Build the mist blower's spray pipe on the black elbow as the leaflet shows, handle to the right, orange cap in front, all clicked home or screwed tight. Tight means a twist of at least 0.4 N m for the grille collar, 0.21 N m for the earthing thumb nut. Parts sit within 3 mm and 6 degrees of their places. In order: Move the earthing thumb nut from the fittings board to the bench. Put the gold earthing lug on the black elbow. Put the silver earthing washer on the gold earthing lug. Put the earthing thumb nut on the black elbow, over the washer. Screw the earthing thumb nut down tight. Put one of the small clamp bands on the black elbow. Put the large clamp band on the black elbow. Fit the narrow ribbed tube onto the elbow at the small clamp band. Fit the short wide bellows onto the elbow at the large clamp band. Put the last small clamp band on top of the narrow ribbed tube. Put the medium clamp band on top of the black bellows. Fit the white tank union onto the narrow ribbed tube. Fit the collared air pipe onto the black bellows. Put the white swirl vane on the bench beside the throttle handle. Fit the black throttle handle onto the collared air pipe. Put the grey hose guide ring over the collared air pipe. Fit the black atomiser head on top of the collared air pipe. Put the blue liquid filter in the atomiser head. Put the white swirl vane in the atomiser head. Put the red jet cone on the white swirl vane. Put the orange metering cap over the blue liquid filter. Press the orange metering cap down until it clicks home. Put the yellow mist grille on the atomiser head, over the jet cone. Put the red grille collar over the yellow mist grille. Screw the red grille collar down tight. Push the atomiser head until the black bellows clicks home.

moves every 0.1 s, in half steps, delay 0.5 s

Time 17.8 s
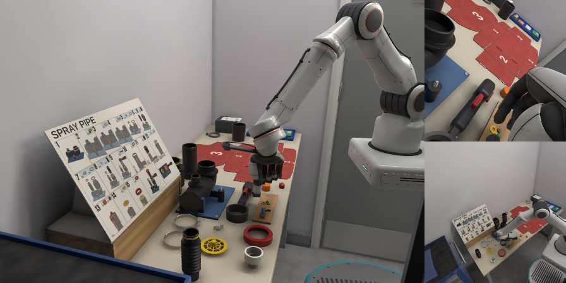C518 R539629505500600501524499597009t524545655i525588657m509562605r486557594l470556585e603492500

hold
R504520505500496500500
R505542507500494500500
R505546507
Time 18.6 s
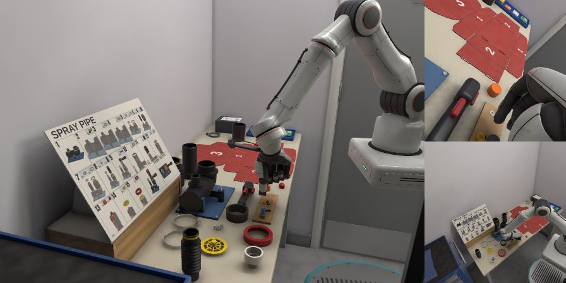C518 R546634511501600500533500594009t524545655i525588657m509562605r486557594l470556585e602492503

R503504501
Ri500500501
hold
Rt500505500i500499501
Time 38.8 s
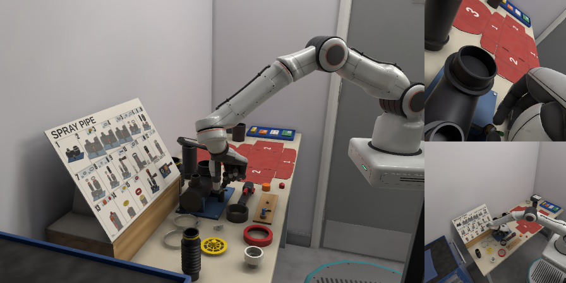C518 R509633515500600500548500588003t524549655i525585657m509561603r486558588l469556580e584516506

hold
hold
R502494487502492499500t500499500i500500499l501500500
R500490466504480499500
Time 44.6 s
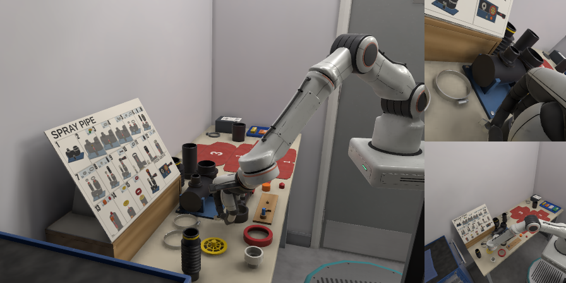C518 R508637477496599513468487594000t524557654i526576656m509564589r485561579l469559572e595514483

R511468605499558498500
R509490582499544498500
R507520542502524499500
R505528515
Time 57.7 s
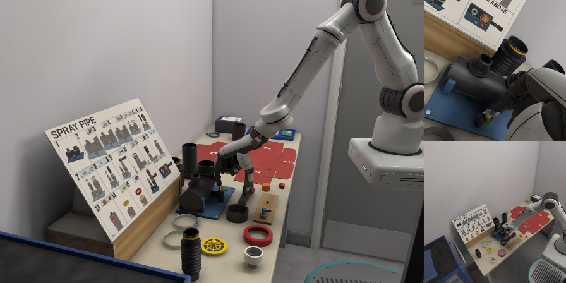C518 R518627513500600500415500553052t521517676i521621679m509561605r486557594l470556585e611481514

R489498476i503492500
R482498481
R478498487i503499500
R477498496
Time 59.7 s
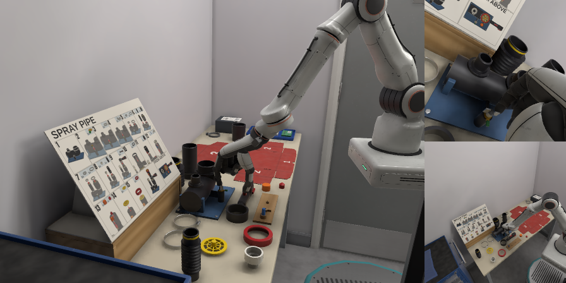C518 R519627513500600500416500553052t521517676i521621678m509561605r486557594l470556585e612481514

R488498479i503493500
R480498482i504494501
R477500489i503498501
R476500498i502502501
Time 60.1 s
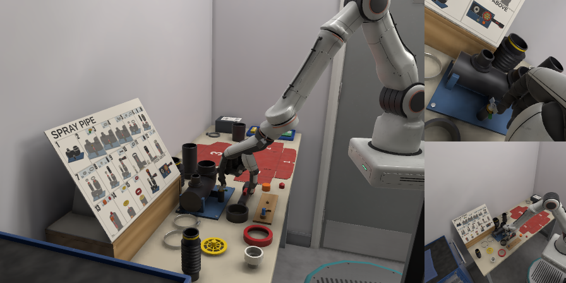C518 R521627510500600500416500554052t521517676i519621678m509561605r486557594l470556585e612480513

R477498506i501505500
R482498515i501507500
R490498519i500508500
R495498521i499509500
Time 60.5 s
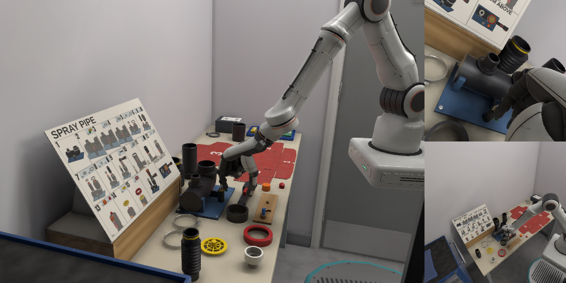C518 R520627506500600501416500555047t521517676i521609678m509561605r486557594l470556585e611481511

R499498522i498510500
Ri498509500
R503498509
Ri497507500
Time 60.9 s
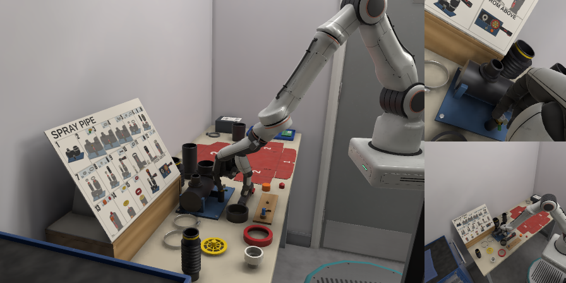C518 R515627507500600500416500554046t521518676i523608678m509561605r486557594l470556585e609483511

hold
Ri497506500
R504498511
R508498516
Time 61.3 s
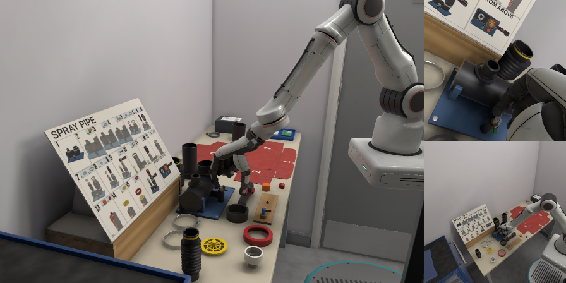C518 R514627510500600500415500553049t521518676i523614678m509561605r486557594l470556585e609483513

R513498519i497504499
R515498518
R519500517i497501499
R522500513i497499500
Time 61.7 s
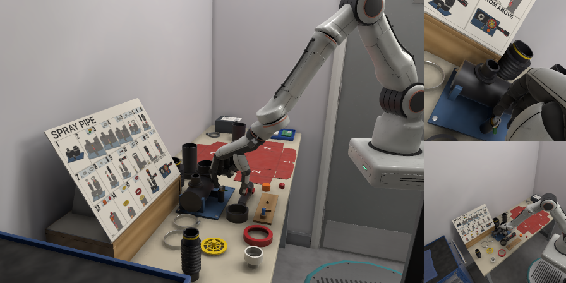C518 R514627510500600500415500553050t521518676i522616678m509561605r486557594l470556585e609483513

R519498512i497497500
R515500512i496494500
Ri496492500
Ri496490499
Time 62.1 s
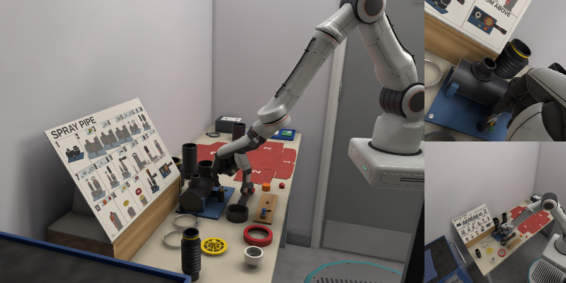C518 R515627512500600500415500552052t521517676i522620678m509561605r486557594l470556585e610482514

Ri496489499
R514500508i496488499
R517500506i496487499
R523500504i496486499
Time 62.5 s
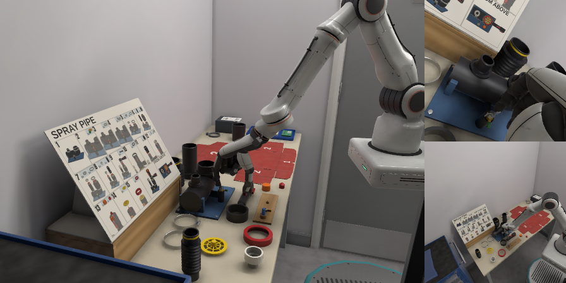C518 R517627512500600500414500552054t521517676i522623678m509561605r486557594l470556585e611481514

R524500502i497484499
R523500500i497481499
R525500499i497478499
R525500497i498475499
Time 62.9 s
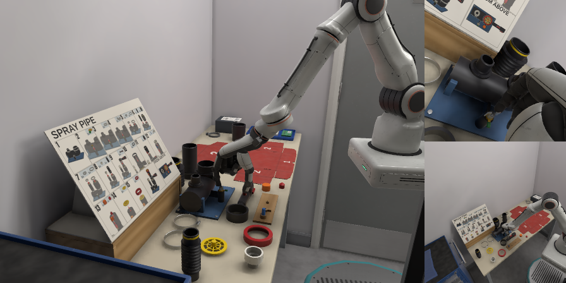C518 R517627512500600500414500551053t521517676i522622678m509561605r486557594l470556585e611481515

Ri499472499
Ri499468498
Ri500466498
Ri501463497
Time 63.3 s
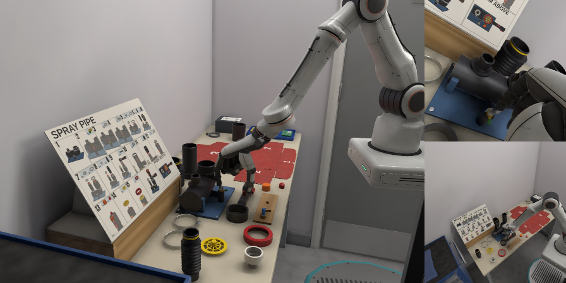C518 R519626512500600500414500552055t521517676i521626678m509561605r486557594l470556585e612480514

R520502501i501461497
R523502500i502459496
R528502496i502457495
R528502490i503456494
R527502486i504454494
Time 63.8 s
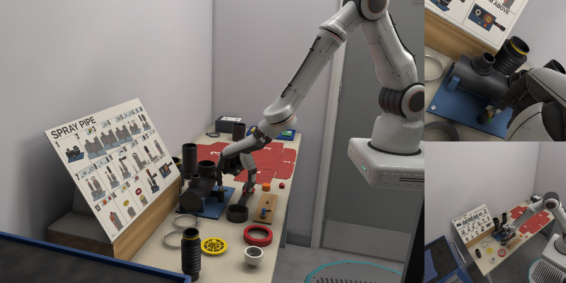C518 R520626511500600500415500552056t521517676i520628678m509561605r486557594l470556585e613480514

Ri504451493
hold
hold
R516502498
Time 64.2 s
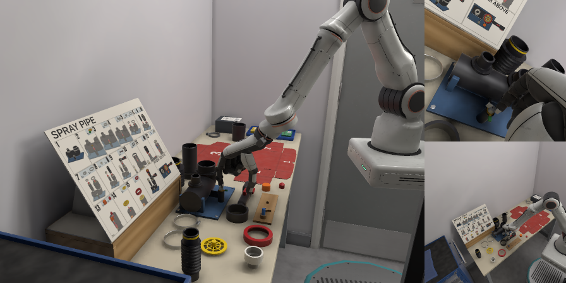C518 R520626511499600500415500553056t521517676i519627677m509561605r486557594l470556585e613480514

R508502504
R501500508i505452494
R500500511
R500498511
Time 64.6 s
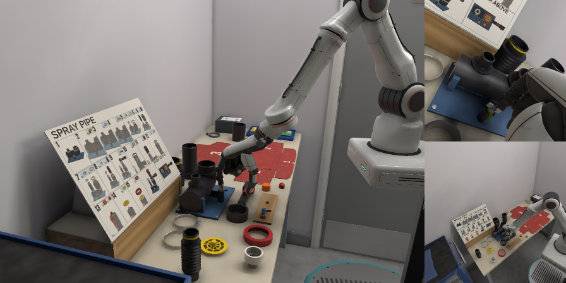C518 R520626510499600500415500553056t521517676i519629677m509561605r486557594l470556585e613480513

R501494508
R506476504i504468493
R511452500i504472493
R512430498i503475494
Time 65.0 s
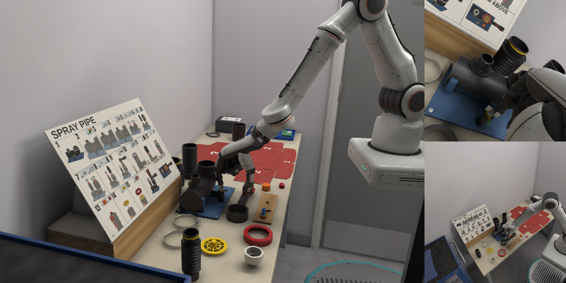C518 R518626512500600500415500553050t521517676i519617678m509561605r486557594l470556585e612481514

R504424499i499510503
R498432501i497528506
R500450500i498528505
R503472501i499517501
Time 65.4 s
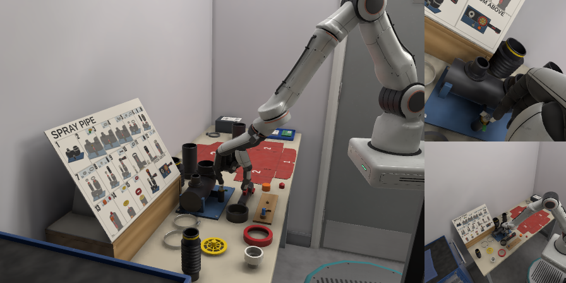C518 R516623514500600500415500553041t521518676i522599676m509561605r486557594l470556585e612481515

Ri500507500
hold
hold
hold
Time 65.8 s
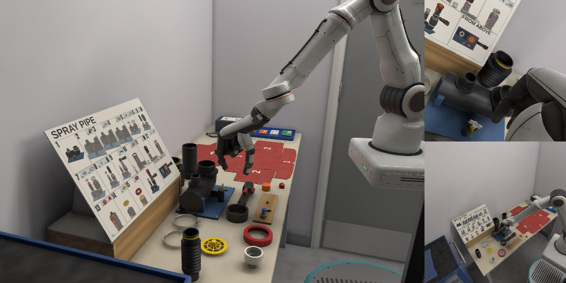C518 R517609514500600500416500554044t521518676i522604677m509561605r486557594l470556585e621475517

Rt500497501i501505501m499500506
Rt500487502i504513502m498502529
Rt500476501i507525501m498531559
Rt501474498i508523499m500577561
Rt501481497i508514498m502573538
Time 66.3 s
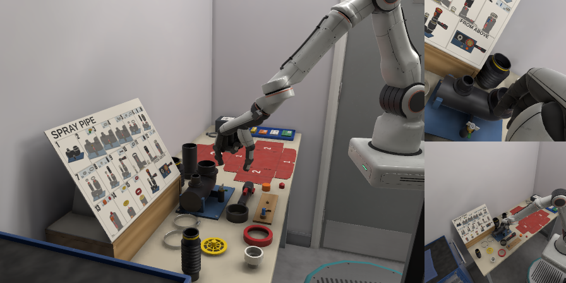C518 R517607514500600500416500554049t521517676i522615678m509561605r486557594l470556585e623474517

Ri505509498m502552510
Rm501521500
hold
hold
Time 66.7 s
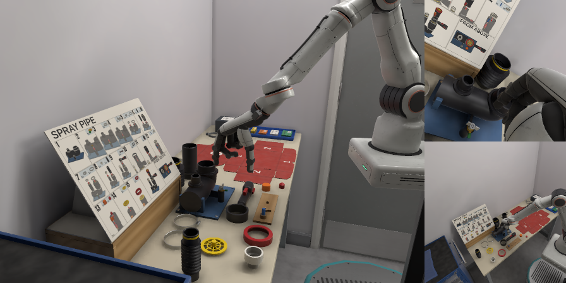C518 R517607514500600500416500554088t521498678i527637680m507578655r486557594l470556585e623474517

Rm500501500
hold
hold
hold
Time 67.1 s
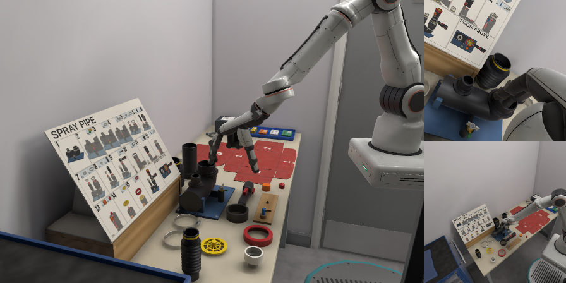C518 R517607514500600500416500554136t522484675i534649677m509647678r486557594l470556585e623474517

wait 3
R497480510500496500500t500506501i500495501m500498500
R490462525500492500500t500512501i500490501m500493500
R479450548500484500500t499516501i500486501m500488500
R472448563498478501500t499513500i500488500m500488500
R470450569499478503500t500513500i500489500m500488500
R472456568501478502500t500514500i500489500m500488500
R473462565501478502500t500515500i500489500m500488500
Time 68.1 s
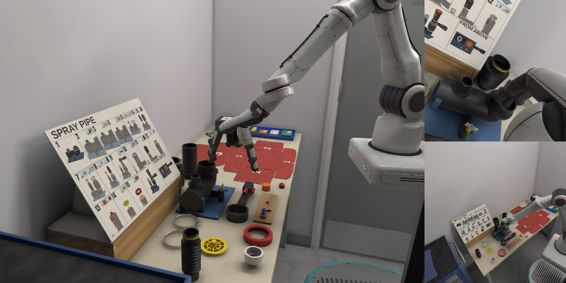C518 R516603516500600500414500551132t522491676i533643678m509646678r486557594l470556585e625472519

R471472562501480502500t500513500i500489500m500488500
R473484559501482502500t500510500i500489500m500488500
R476490558500484500500t500509500i500488500m500488500
R475490560501482502500t500507500i500489500m500488500
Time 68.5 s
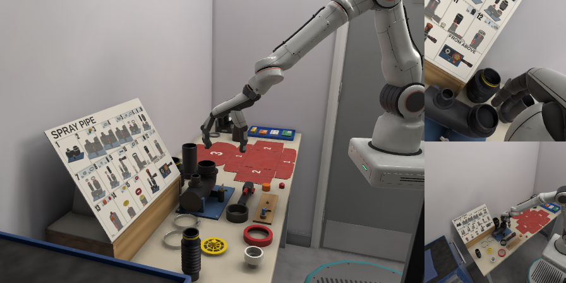C518 R511594528500600500408500538102t521507676i533628678m509632678r486557594l470556585e628471524

R474498563501482502500t500501500i500495500m500495500
R474506563501482502500t500501500i500497500m500495500
R472510563501482502500t500505499i500496499m500497499r500500499l500500499
R470510570501480502500t500499500i500499500m500499500r499500500l500499500
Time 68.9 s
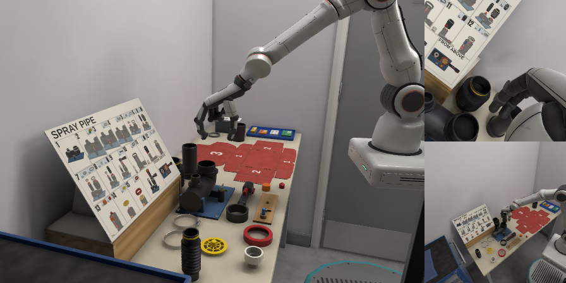C518 R504590541500600500403500524071t521522677i533614678m509616678r486557594l470556585e626471529

R466512581501476502500t500505500i500497500m500497500r500500499l500500499
R461514591500474500500t500499500i500501500m500500501r500500501l500500501
R457516597498472501500
R455526599499468503500t500498500m500501500
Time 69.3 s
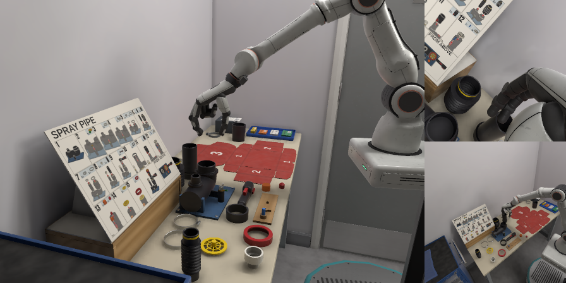C518 R498590554500600500401500511058t521527677i533605678m509606678r486557594l470556585e620475535

R458544594499466503500l501500500
R467568574501466502500
R482594545501466504500
R494604517501468504500
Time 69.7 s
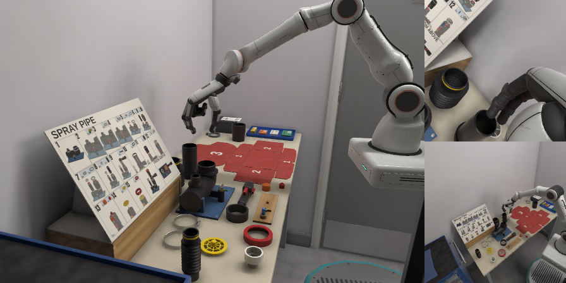C518 R490593572501600500400501492053t521529676i533603678m509604678r486557594l469555585e611482545

R499602504501472502500
R502582499501480502500
R504560499501490502500
R504536499
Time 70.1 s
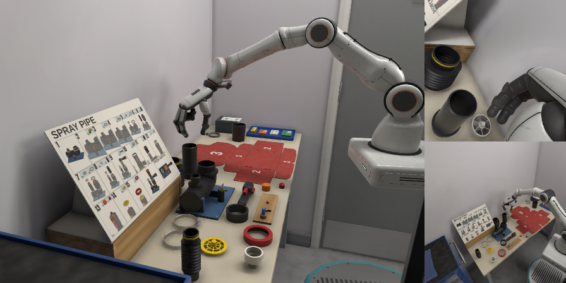C518 R482605591501600500406501467055t521528676i533604678m509605678r486557594l470556585e597502560

R502514499
hold
R501496497500500500500
R501498497
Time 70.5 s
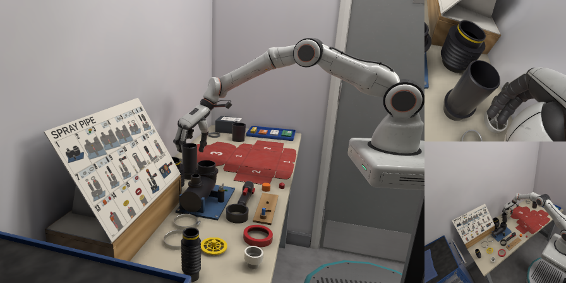C518 R481625592500600500414500450055t521528676i533604678m509605678r486557594l470556585e590519566

hold
R502506499
R503522497
R502538495
R504544494500498500500
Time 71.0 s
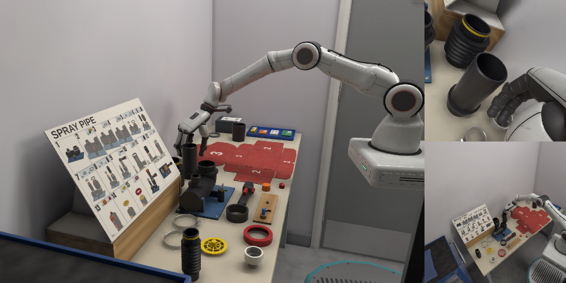C518 R481629592500600500414500449055t521528676i533604678m509605678r486557594l470556585e589521567

R502542495
R503536497
R502526499
R503510501
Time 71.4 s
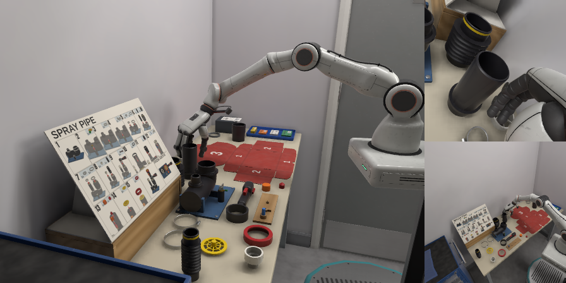C518 R481631592500600500414500449055t521528676i533604678m509605678r486557594l470556585e589523567

hold
hold
R502500499t499504500i500496500m500495500
R502498499
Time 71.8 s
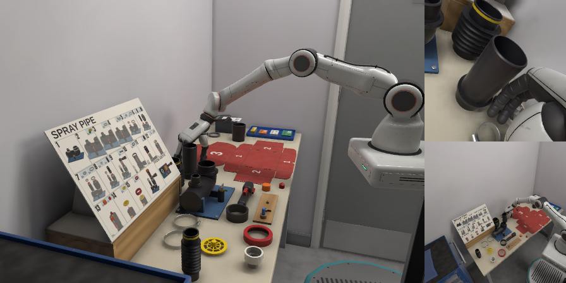C518 R481640591501600500414500448055t521528676i533604678m509605678r486557594l470556585e587528568

Ri500496500m500495500
Rt500504500i500496500m500495500
Ri500496500
Rt500504500i500496500m500495500
Rt500504500i500496500m500495500
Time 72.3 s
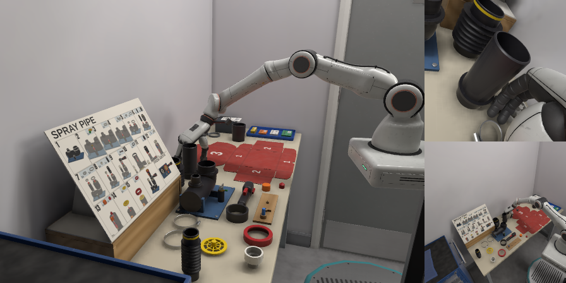C518 R481641591500600500414500449054t522528676i533604678m509604678r486557594l470556585e587529568

Rt500505500i500496500m500499500
Rt500499500i500496500m500501500
Rt500504499i500499500m500498499r500500499l500500499
R502498499t500509498i500498499m500494498r500501496l500500497
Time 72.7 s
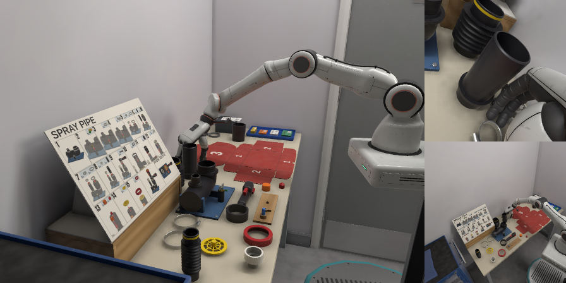C518 R481641591500600500414500448044t521532676i533598678m509597678r486557594l470556585e587529568

R502486499m500495499r500500496l501500496
R502470499t501509499i499497499r500500496l501501496
R502460499t501509499r500500496l501501496
R502462499m500495498r500500496l501501496
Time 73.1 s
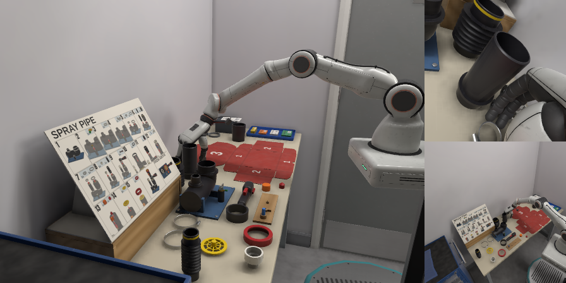C518 R481641591500600500414500448041t521533677i534595678m509595678r486557594l470556585e587529568

R502474499t500509498i500496499r500501496
R502488499r500501496l500501497
Rt500510498r500501496l500501497
Rr499501496l500501497
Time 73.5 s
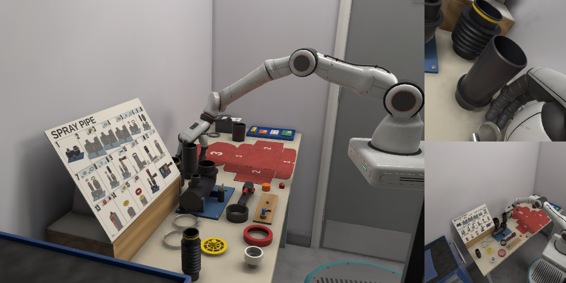C518 R481638591500600500414500448039t521534676i534595678m509594678r486557590l470556581e587527568

Rl500501497
Rr499502498
R501498497t500511498i499496499m500495498l500501499
Rr500502499l500501499
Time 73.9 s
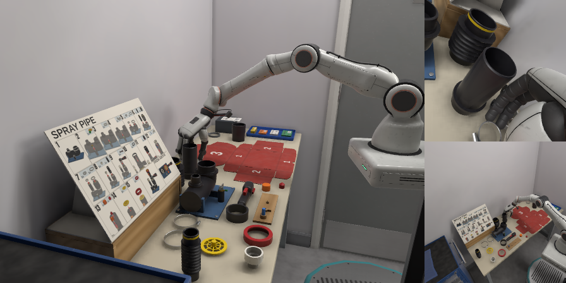C518 R481633591500600500414500448039t522534677i534594678m509594678r486558585l470557577e588524567

R501498497r500502499
hold
Rt500512498i499495499m500494499
hold
